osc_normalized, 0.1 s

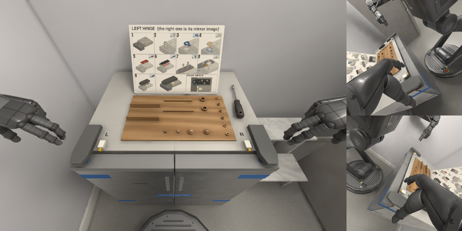R 316 -363 153, 0 0 -100, 3 100 0, 96, tips 15 -12 123, 24 106 124, 7 106 125, -10 40 66, -21 39 59. L 318 356 152, 0 0 -100, 0 100 0, 96, tips 15 10 123, 24 -104 125, 6 -104 125, -10 -40 66, -21 -39 60. Base. Head 0 43. Camera 126 0 468, 65 0 -76, 0 -100 0

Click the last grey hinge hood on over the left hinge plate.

done
